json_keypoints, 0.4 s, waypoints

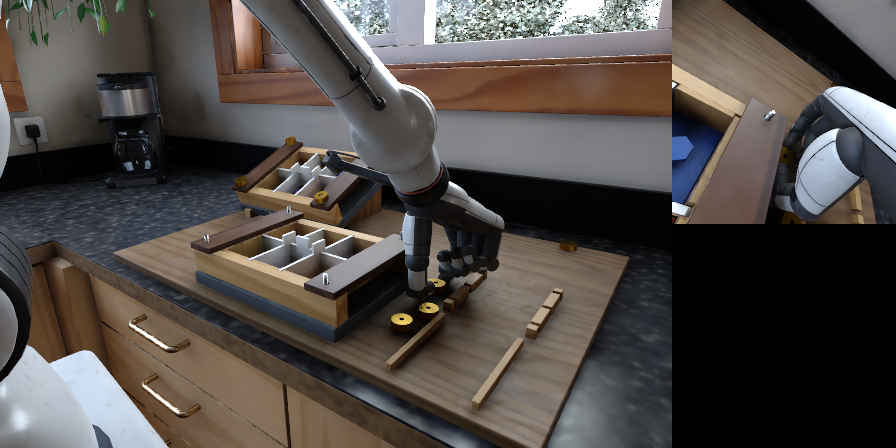R 593 -63 15, 0 0 -100, 100 0 0, 9, tips 24 45 155, 25 90 157, 9 62 105, -14 57 94, -30 56 84. Base. Camera 76 -392 334, 65 68 -33, 72 -70 -3
{"arm": {"points": [593.2, -63.3, 135.3, 578.4, -63.1, 15.4, 607.7, -63.0, 15.3], "thumb": [24.2, 45.1, 154.7], "index": [24.6, 89.8, 156.5], "middle": [9.1, 61.6, 105.5], "ring": [-13.9, 57.1, 93.8], "little": [-30.3, 55.7, 84.2]}, "base": [0.0, 0.0, 0.000]}

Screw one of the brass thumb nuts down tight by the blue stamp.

{"arm": {"points": [593.2, -63.3, 136.9, 583.0, -63.1, 16.9, 603.0, -63.1, 16.9], "thumb": [26.3, 60.0, 147.2], "index": [27.8, 73.1, 148.1], "middle": [9.1, 60.9, 99.1], "ring": [-13.9, 57.1, 88.4], "little": [-29.3, 56.2, 79.3]}, "base": [-0.1, -0.2, 0.000]}
